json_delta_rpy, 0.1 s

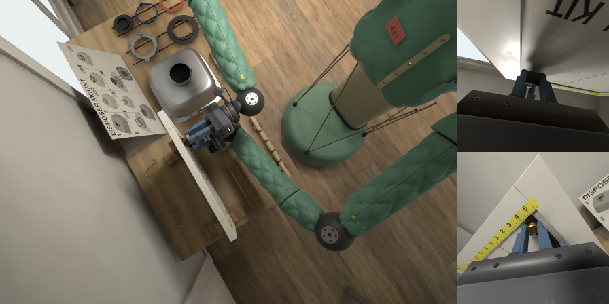R 778 -110 386, 100 0 0, 0 -86 -51, 19. L 786 -111 301, 70 0 71, 0 100 0, 25. Base. Camera 769 112 1261, -7 -14 -99, -86 51 -1

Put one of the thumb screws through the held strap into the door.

{"right": {"position": {"x": 0.4, "y": -0.1, "z": 0.0}, "rotation": {"roll": 11.3, "pitch": 0.0, "yaw": 0.0}, "grip": 0.00}, "left": {"grip": 0.00}}
